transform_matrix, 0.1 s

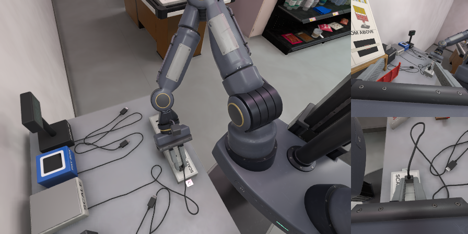R 259 -270 56, 25 67 -70, 94 -34 0, 17. L 431 100 283, 13 -98 -16, -97 -15 17, 110. Base. Camera 451 -147 649, -44 -37 -82, -70 71 5
right matrix: 0.238 0.940 0.246 0.259 0.660 -0.342 0.668 -0.270 0.712 0.004 -0.702 0.056; gripper: 0.017
left matrix: 0.194 -0.973 0.128 0.431 -0.131 -0.155 -0.979 0.100 0.972 0.174 -0.158 0.283; gripper: 0.110
base: 0.000 0.000 0.000

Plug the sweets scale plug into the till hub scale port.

right matrix: 0.239 0.939 0.245 0.258 0.662 -0.343 0.667 -0.270 0.711 0.002 -0.704 0.052; gripper: 0.000
left matrix: 0.194 -0.973 0.128 0.431 -0.131 -0.155 -0.979 0.100 0.972 0.173 -0.157 0.282
